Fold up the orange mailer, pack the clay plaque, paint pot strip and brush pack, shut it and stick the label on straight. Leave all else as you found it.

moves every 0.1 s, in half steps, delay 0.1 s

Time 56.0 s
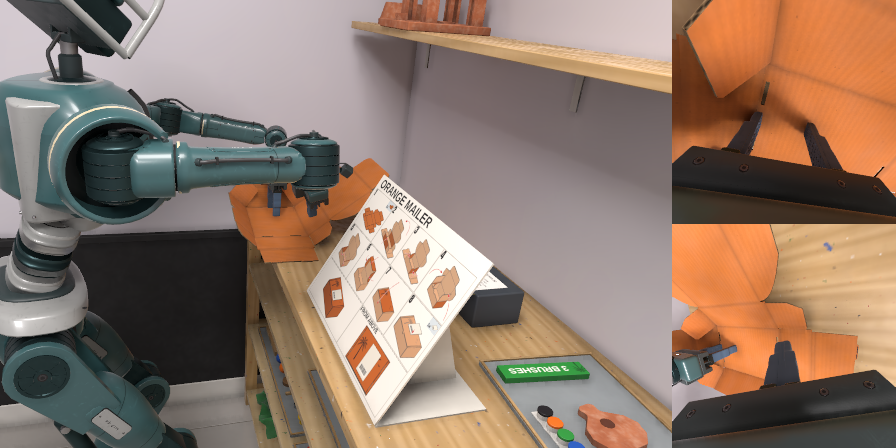C522 R495629577506588548539542418000e495568478 L466649633501600500530499405059e392585620

L487528516
L492530506
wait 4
R501504504
hold
hold
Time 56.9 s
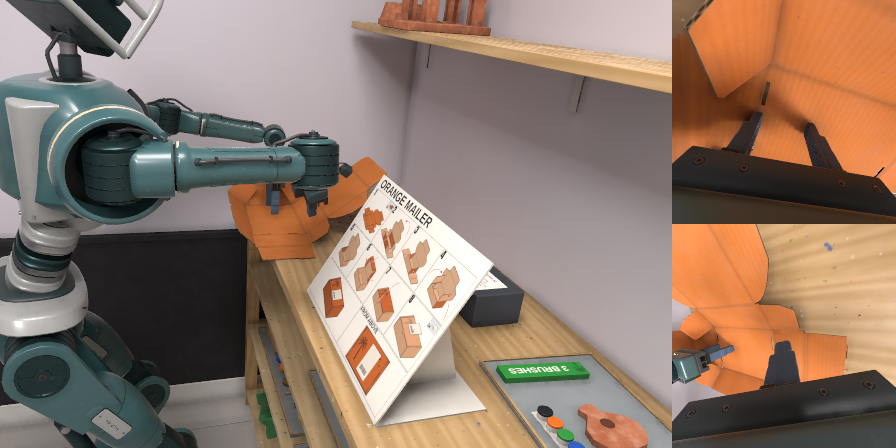C522 R495629577506588548539542418000e495568478 L465649636501600500530499405059e392585620

hold
R527524500503502500500
R555546498503504500500
R571558496504506502500
R568556503504506502500
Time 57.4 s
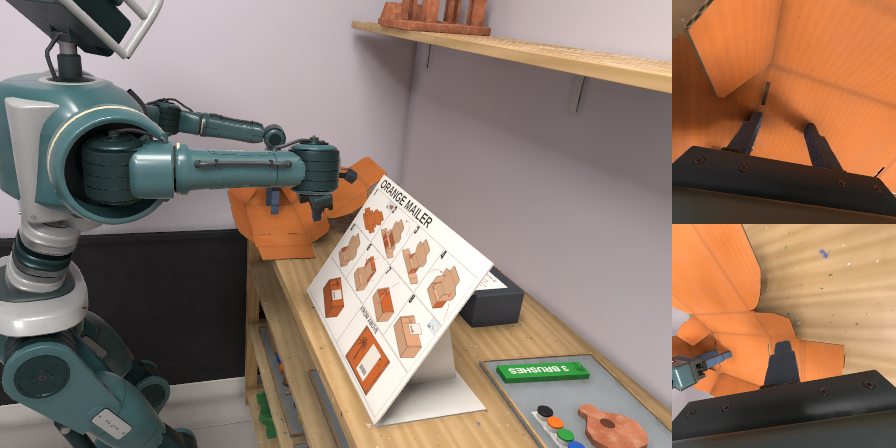C522 R500633577507587549538543418000e495572477 L465649636501600500530499405059e392585620

R567556511
R559554524503502500500
R525540541515500504500
R490520551526500506500e490532510
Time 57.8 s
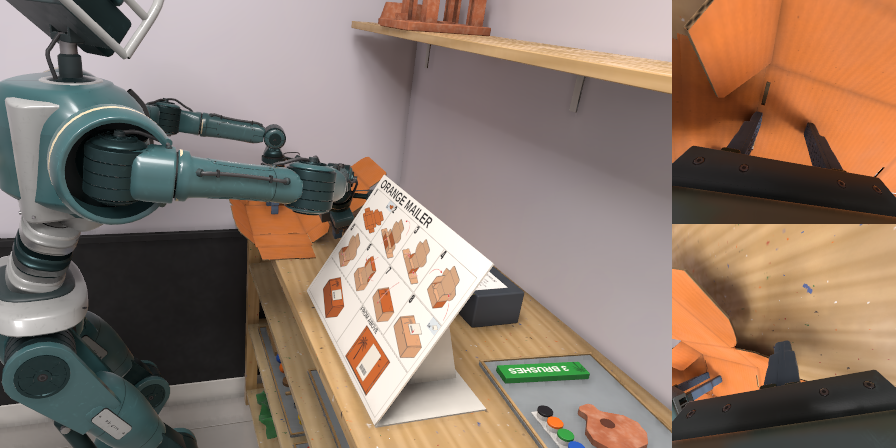C522 R513644578507586551535546418000e493581480 L465649636501600500530499405059e392585620

R461496538518502502500
R444478518503504498500
R437468505494504495500
R427472505492502496500
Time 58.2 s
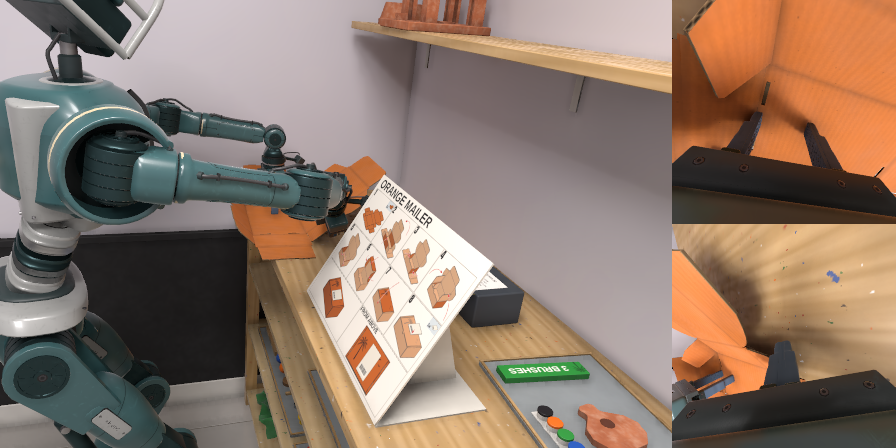C522 R508644585507579560533555423000e492582480 L465649636501600500530499405059e392585620

R430476518488502494500
R447474533486504490500
R462478554486504490500
R479488567486504490500e454482584
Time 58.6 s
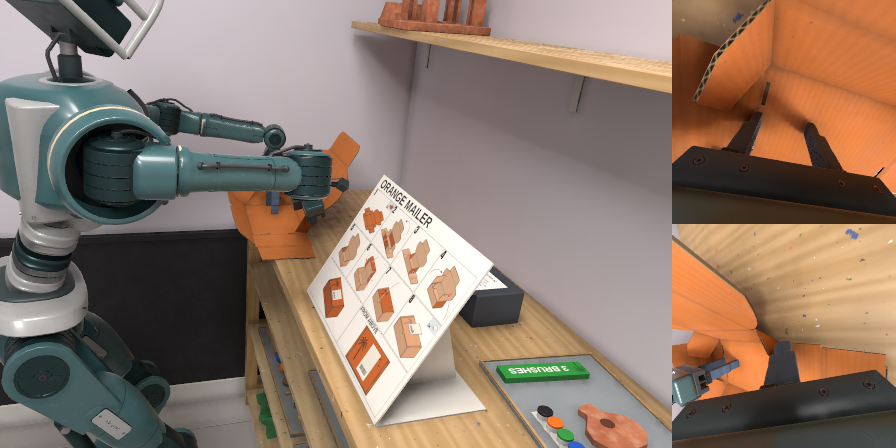C522 R495637588513583554534548419000e491575486 L465649636501600500530499405059e392585620

R493502573487504489500e443496589 Le499506498
R501510568489504491500e438506578
R498494536
R494474499
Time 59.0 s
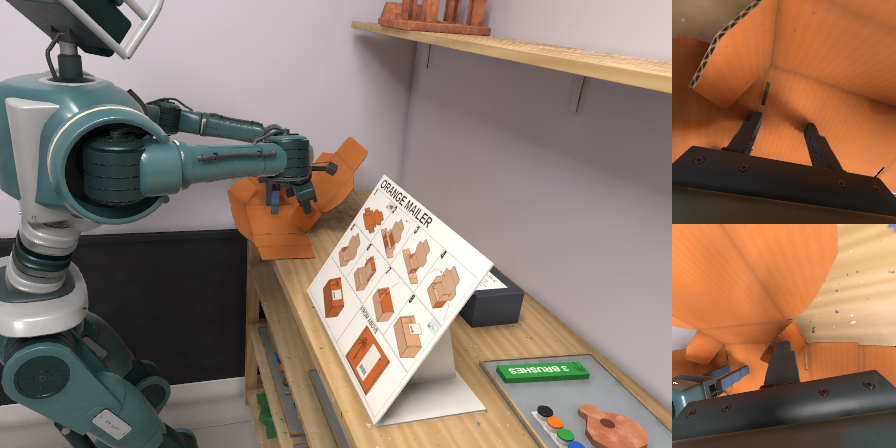C522 R492636601520587546535538414000e480573503 L465649636501600500530499405059e392584620

R493460480
R490460475
R473468462495500511500
R457478447492500523500
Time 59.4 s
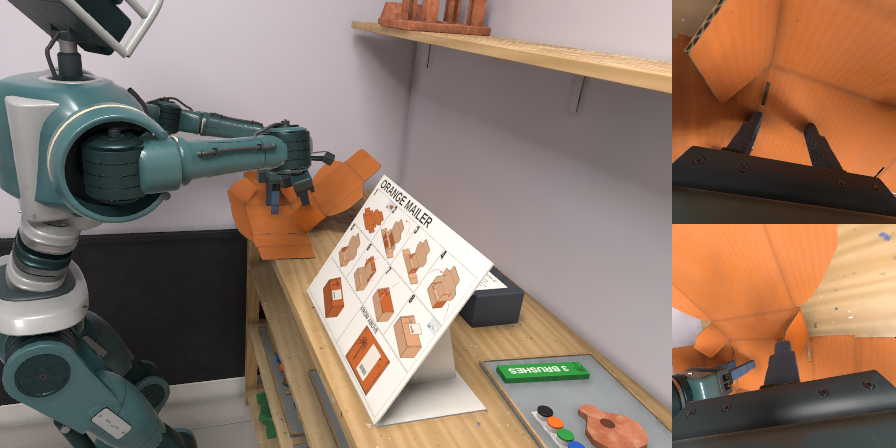C522 R490629598521587546535537414000e482568500 L465649636501600500530499405059e392584620

R449484438490500531500e531486451
R445486436489500533500e529488450
R445486436489500533500e525492453
R448486441489500530500
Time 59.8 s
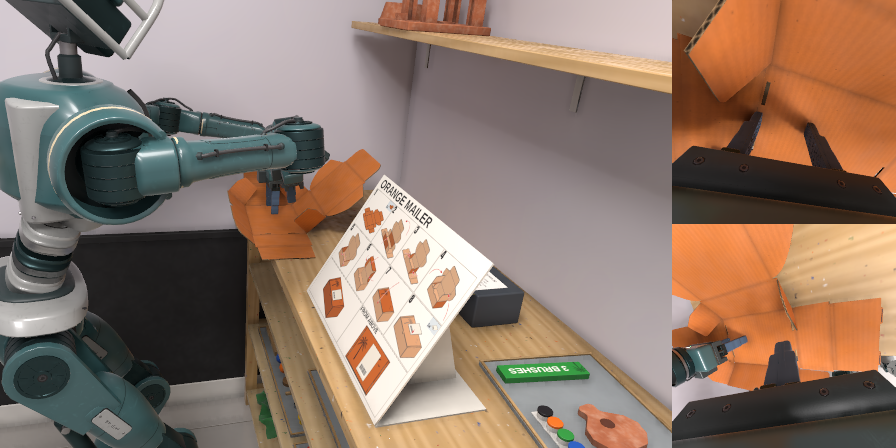C522 R480624586504591540527538412000e489565491 L465649636501600500530499405059e392585620

R469494463492500520500
R489500488
R498504501
hold
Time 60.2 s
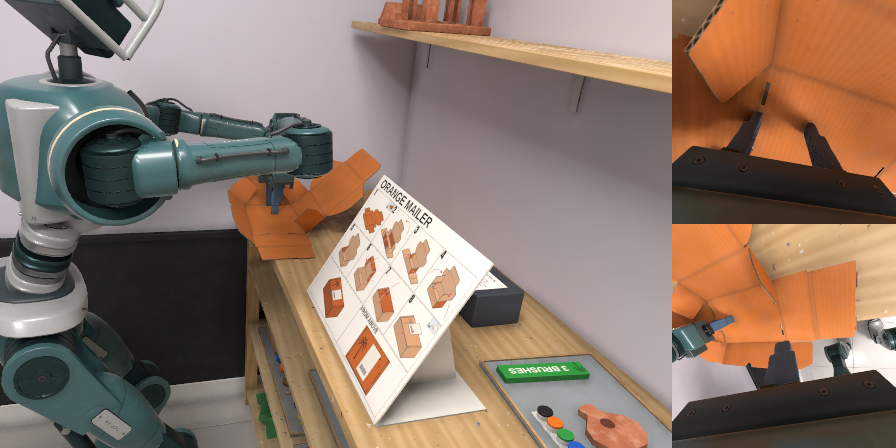C522 R473622577492593537522537410000e492565485 L465649636501600500530499405059e392585621

hold
hold
R470520485510500503500
R439536465518500504500
R422546452523500505500
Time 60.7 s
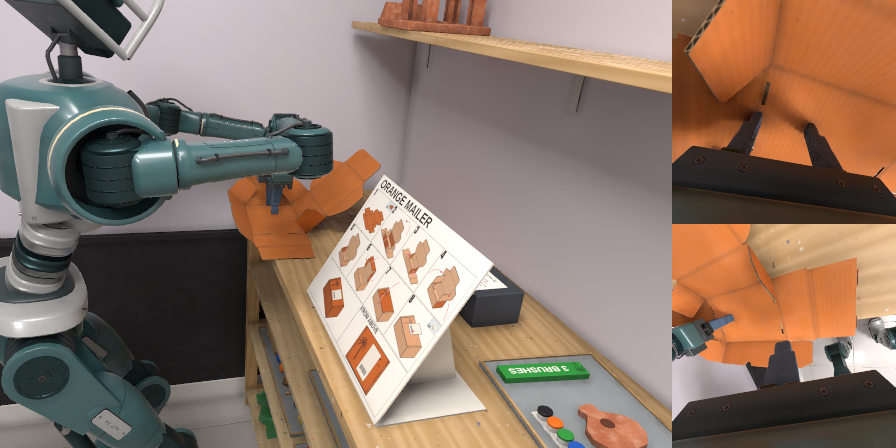C522 R470623576491592539522540411000e492566483 L465649636501600500530499405059e392585621

R423544454523502505500
R422546455522500507500
R425550460520500508500
R441568476515500507500
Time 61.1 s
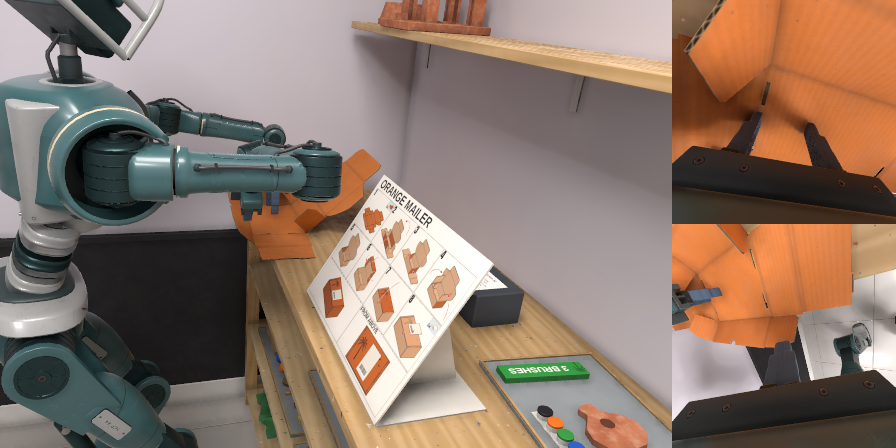C522 R454632566488584554520555419000e496573472 L465649636501600500530499405059e392585621

R462582498507500503500e490566503
R483564534503500500500e483542532
R502532558e483510549
R525498553494500499500e491478543
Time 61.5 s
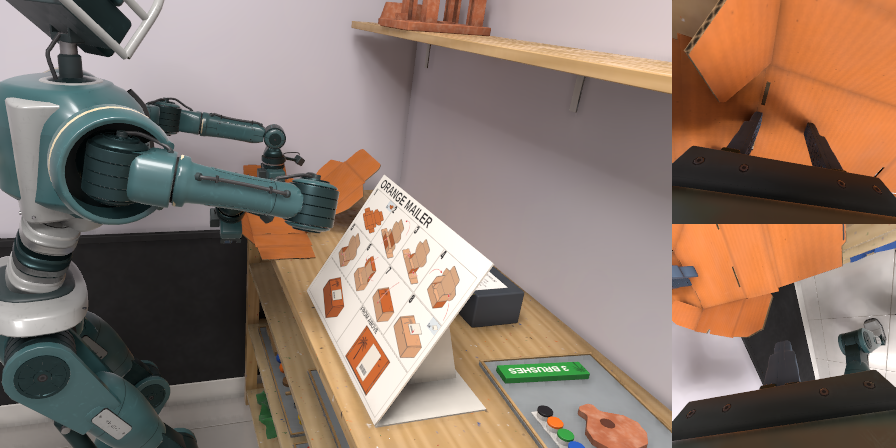C522 R444646565486579560518561423000e494586473 L465649636501600500530499405059e392585620

R547474535488500496500
R560464526485500496500
R562468529482500496500
R553472541475500493500
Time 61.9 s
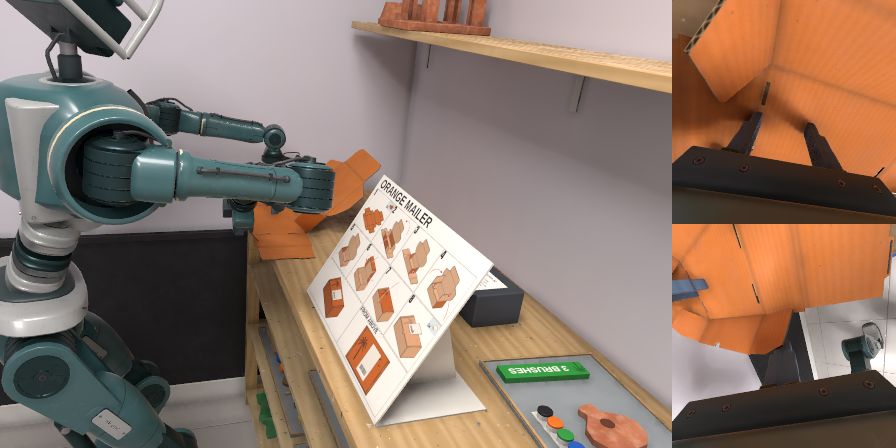C522 R452642573487583555519556419000e493578479 L465649636501600500530499405059e392585620

R537474552470500492500
R514480561468500493500
R496486567468500493500
R479500567471500494500
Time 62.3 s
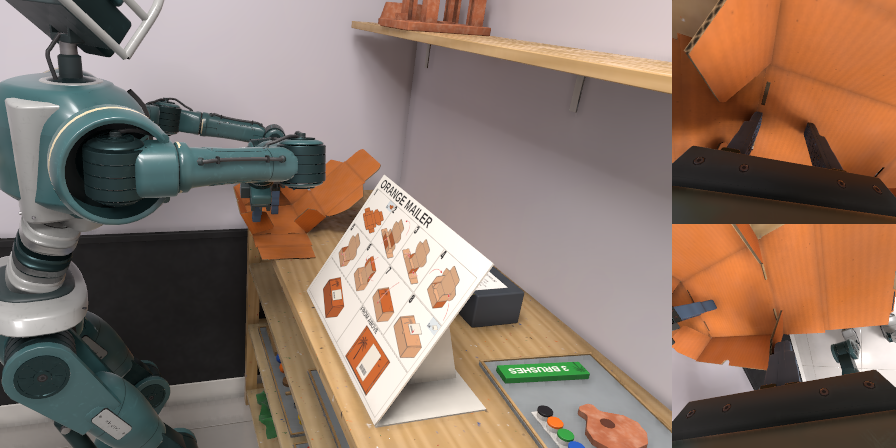C522 R460636582491592537522538410000e488572493 L465649636501600500530499405059e392585621

R471504560475500493500
R483488534485500496500e451484552
R497464510
R508452494
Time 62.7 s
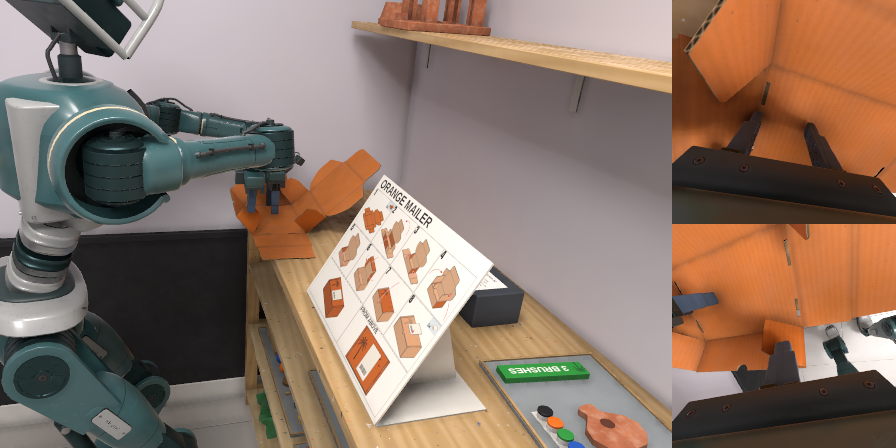C522 R454635593495598520523520405000e473570510 L465649636501600500530499405059e392585621

R505454487502500499500
R505472459507504493500
R503488429512506486500
R502500410514506482500
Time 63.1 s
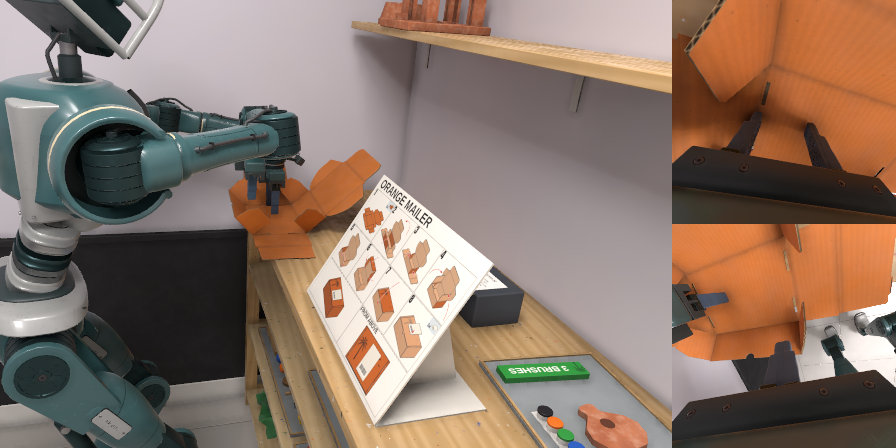C522 R455625589498597522523522405000e478563505 L465649636501600500530499405059e392585620

R502506413516506481500
R505524435518508480500
R507546461518508477500e512494479
R507568490520508476500e497516510
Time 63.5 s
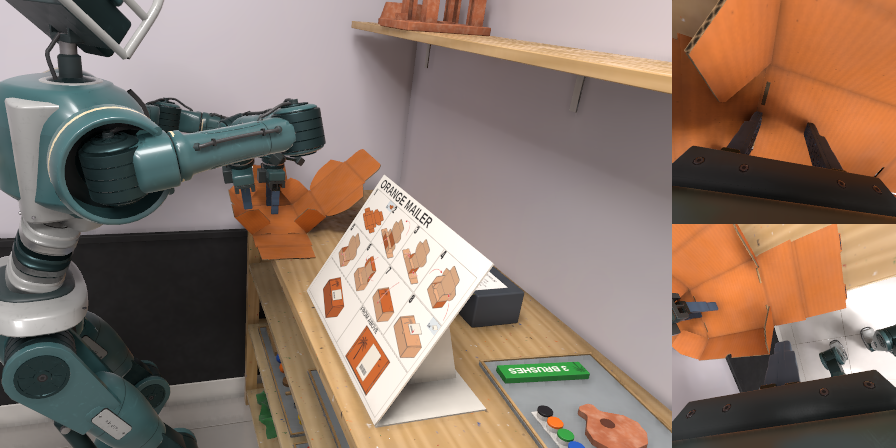C522 R456626571513593534522531408000e488557491 L465649636501600500530499405059e392585620

R507578507520508476500e492536523
R510584515521508478500e488558528
R509576516521508478500e485562530
R505548511514504485500e489540523
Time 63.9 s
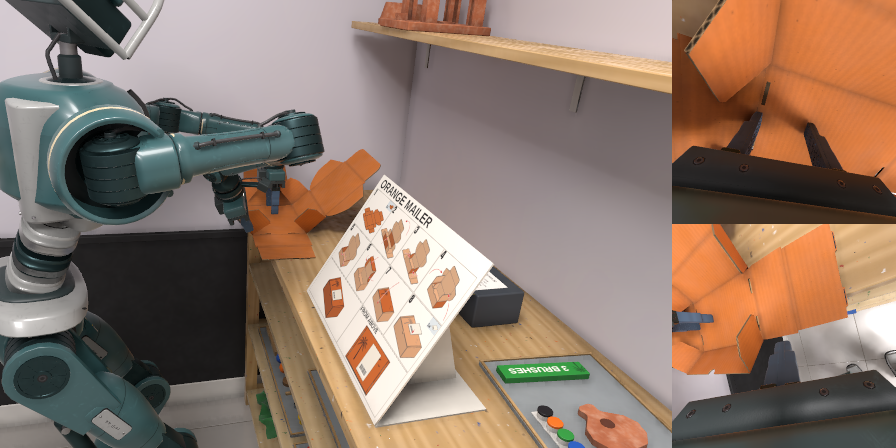C522 R457641570530583546523541412000e486564495 L465649636501600500530499405059e392585621

R503518508e494512509
Re498504501
hold
hold
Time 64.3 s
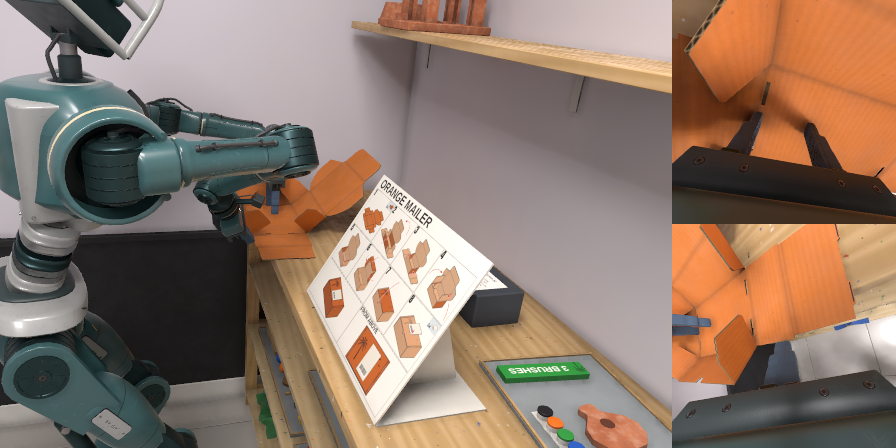C522 R458647572536578551524545414000e485569497 L465649636501600500530499405059e392585620

R500526503e500530497
R498550504e498562497
R496562505e497574492
R501556509e496570488
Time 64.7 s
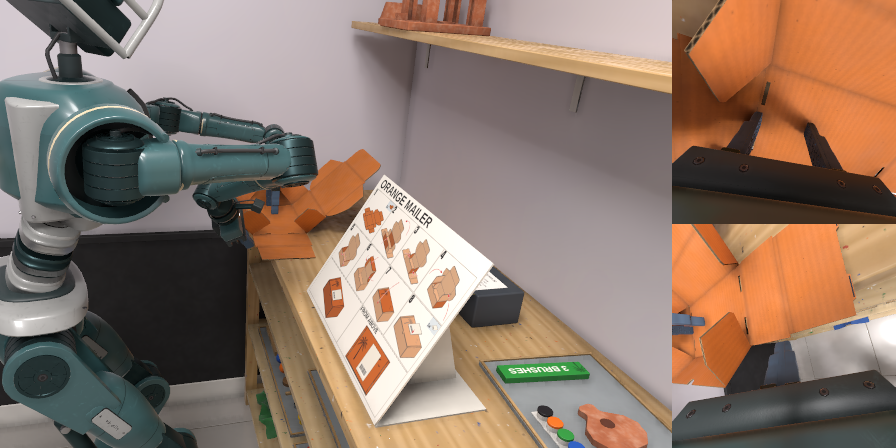C522 R457654572536578551524545414000e484579496 L465649636501600500530499405059e392585621

R521542512
R538522515
R533484506
R517452496501500504500e521462481
